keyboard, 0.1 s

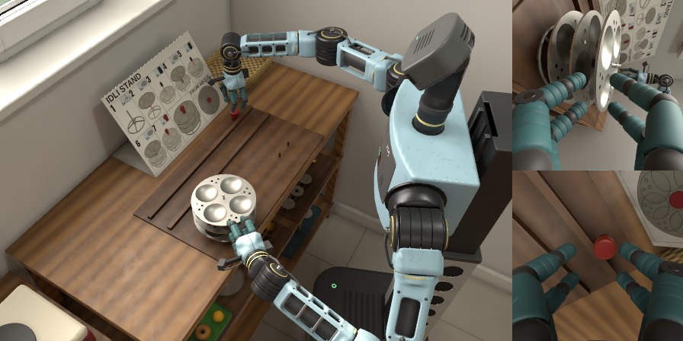R -77 1032 1222, 1 100 -1, -41 1 91, 43, tips 19 -30 131, 19 30 131, -19 30 131, -19 -30 131. L -49 995 675, -36 34 87, -13 -94 31, 24, tips 18 20 131, 19 -20 131, -19 -20 131, -19 20 131. Base. Camera 1127, 0 75 66, 100 0 0

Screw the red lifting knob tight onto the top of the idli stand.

L> d2 r4 s5 k1
